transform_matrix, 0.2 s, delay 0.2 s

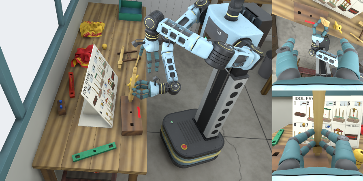R 567 58 136, 97 -25 -7, -25 -97 2, 13, tips 19 -13 130, 19 15 131, -19 12 129, -19 -13 130. L 517 85 348, 0 0 -100, 0 -100 0, 112, tips 19 66 131, 19 -66 131, -19 -66 131, -19 66 131. Base. Camera 909 948 1098, -26 -65 -71, -95 30 7
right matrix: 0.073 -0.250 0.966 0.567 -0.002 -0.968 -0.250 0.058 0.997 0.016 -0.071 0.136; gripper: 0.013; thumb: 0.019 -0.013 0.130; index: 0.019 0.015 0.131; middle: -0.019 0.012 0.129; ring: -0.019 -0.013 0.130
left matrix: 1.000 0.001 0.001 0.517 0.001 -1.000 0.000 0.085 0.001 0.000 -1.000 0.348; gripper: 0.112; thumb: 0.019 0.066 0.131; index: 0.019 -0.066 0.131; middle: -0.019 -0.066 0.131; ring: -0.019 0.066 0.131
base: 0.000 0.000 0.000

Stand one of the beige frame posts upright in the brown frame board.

right matrix: 0.088 -0.248 0.965 0.568 0.002 -0.968 -0.249 0.057 0.996 0.024 -0.085 0.110; gripper: 0.000; thumb: 0.018 0.015 0.112; index: 0.019 -0.027 0.098; middle: -0.019 -0.025 0.100; ring: -0.019 0.026 0.100
left matrix: 1.000 0.000 -0.001 0.518 0.000 -1.000 0.001 0.085 -0.001 -0.001 -1.000 0.348
